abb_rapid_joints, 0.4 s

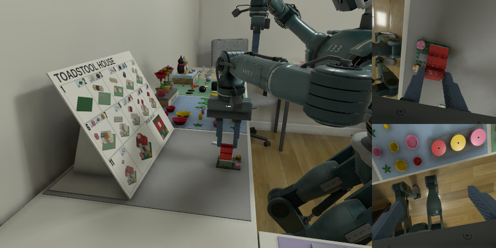R joints 133 53 -96 116 -54 104 -114, 329 -208 258, 0 0 -100, 0 -100 0, 110. L joints 95 59 -92 119 93 -91 149, 393 240 56, 0 1 -100, 100 -2 0, 31. Torso joints 251. Base. Camera 367 942 363, 18 -92 -35, -98 -20 1
T_ROB_R: MoveAbsJ [133.1,53.2,-95.7,116.1,-53.6,104.1,-113.7], vmax, fine, tool0;
T_ROB_R: g_MoveTo 110.0;
T_ROB_L: MoveAbsJ [94.9,59.5,-91.9,119.1,93.0,-91.4,148.6], vmax, fine, tool0;
T_ROB_L: g_MoveTo 30.9;
Set_torso [251.4];
Set_base [0.0,0.0,0.0];

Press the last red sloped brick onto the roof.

T_ROB_R: MoveAbsJ [132.7,53.4,-95.9,116.7,-54.0,103.6,-113.6], vmax, fine, tool0;
T_ROB_L: MoveAbsJ [94.4,59.7,-93.5,119.2,91.6,-89.9,148.4], vmax, fine, tool0;
T_ROB_L: g_MoveTo 0.9;
Set_torso [255.5];
Set_base [0.1,0.1,0.0];
